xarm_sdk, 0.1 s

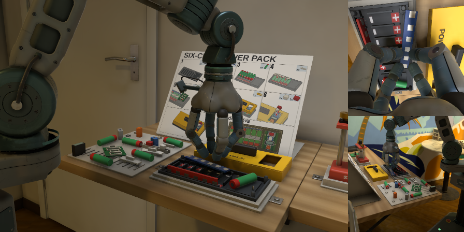R 397 -421 860, 2 0 -100, 37 -93 1, 22, tips 0 -21 158, 20 0 157, 0 19 158, -19 0 157. Base. Camera -248 -485 1095, 94 23 -24, 24 -97 2
arm.set_servo_cartesian([397.1, -421.2, 859.9, 179.6, -0.9, 21.5])
arm.set_gripper_position(115)
arm.move_thumb(0.0, -21.4, 157.7)
arm.move_index(20.0, 0.0, 157.3)
arm.move_middle(0.0, 19.2, 157.6)
arm.move_ring(-19.2, 0.0, 157.5)
base.move(0.0, 0.0, 0.0)

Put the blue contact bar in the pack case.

arm.set_servo_cartesian([404.4, -410.1, 862.9, 180.0, -0.4, 15.6])
arm.set_gripper_position(199)
arm.move_thumb(0.0, -28.1, 157.6)
arm.move_index(27.8, 0.0, 157.4)
arm.move_middle(0.0, 28.2, 157.3)
arm.move_ring(-27.9, 0.0, 157.5)
